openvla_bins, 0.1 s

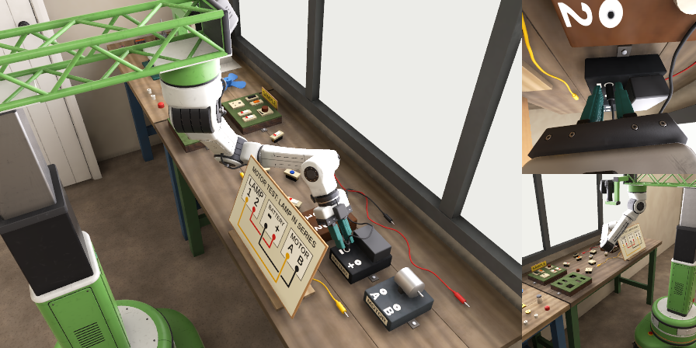R 239 193 1306, 37 92 16, 80 -40 44, 24. Base. Camera 1060, -3 -77 -64

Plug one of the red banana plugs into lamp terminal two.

125 117 126 132 129 129 65 128 128 128
